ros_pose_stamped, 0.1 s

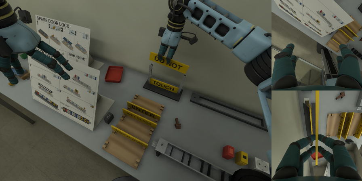R 570 -194 239, 0 6 -100, -82 57 3, 0, tips 19 -8 130, 19 8 130, -19 8 131, -19 -9 131. L 409 216 353, 0 0 -100, 0 -100 0, 112, tips 19 66 131, 19 -66 131, -19 -66 131, -19 66 131. Base. Head -7 52. Camera 129 -9 598, 61 -7 -79, -12 -99 0
right_pose: {position: {x: 0.5700, y: -0.1938, z: 0.2391}, orientation: {x: -0.461, y: 0.887, z: 0.026, w: 0.015}}
right_gripper: {position: 0.0000}
right_thumb: {thumb_x: 0.0187, thumb_y: -0.0079, thumb_z: 0.1302}
right_index: {index_x: 0.0186, index_y: 0.0082, index_z: 0.1304}
right_middle: {middle_x: -0.0186, middle_y: 0.0075, middle_z: 0.1308}
right_ring: {ring_x: -0.0186, ring_y: -0.0086, ring_z: 0.1306}
left_pose: {position: {x: 0.4093, y: 0.2162, z: 0.3525}, orientation: {x: -1.000, y: 0.000, z: 0.000, w: 0.000}}
left_gripper: {position: 0.1117}
left_thumb: {thumb_x: 0.0186, thumb_y: 0.0661, thumb_z: 0.1310}
left_index: {index_x: 0.0186, index_y: -0.0661, index_z: 0.1310}
left_middle: {middle_x: -0.0186, middle_y: -0.0661, middle_z: 0.1310}
left_ring: {ring_x: -0.0186, ring_y: 0.0661, ring_z: 0.1310}
base: {forward: 0.0000, left: 0.0000, turn_left: 0.000}
head: {pan: -0.118, tilt: 0.906}

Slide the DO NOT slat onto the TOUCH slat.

right_pose: {position: {x: 0.5908, y: -0.2122, z: 0.2274}, orientation: {x: -0.466, y: 0.884, z: 0.013, w: 0.026}}
right_gripper: {position: 0.0002}
right_thumb: {thumb_x: 0.0187, thumb_y: 0.0064, thumb_z: 0.1224}
right_index: {index_x: 0.0186, index_y: -0.0138, index_z: 0.1184}
right_middle: {middle_x: -0.0186, middle_y: -0.0149, middle_z: 0.1172}
right_ring: {ring_x: -0.0186, ring_y: 0.0139, ring_z: 0.1176}
base: {forward: 0.0000, left: 0.0001, turn_left: 0.000}
